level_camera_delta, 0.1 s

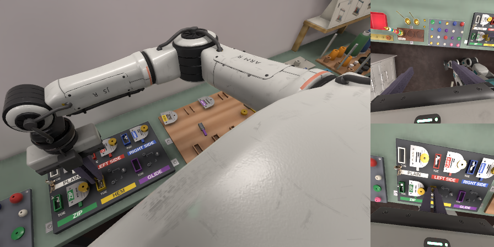R -245 472 185, 2 100 -5, 86 1 50, 8. L -505 206 -144, 0 100 0, 74 0 67, 128. Base. Head -42 52. Camera 510, 0 79 61, 100 0 0

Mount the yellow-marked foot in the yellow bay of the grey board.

R501504499505501503498 L500500500 B500500500
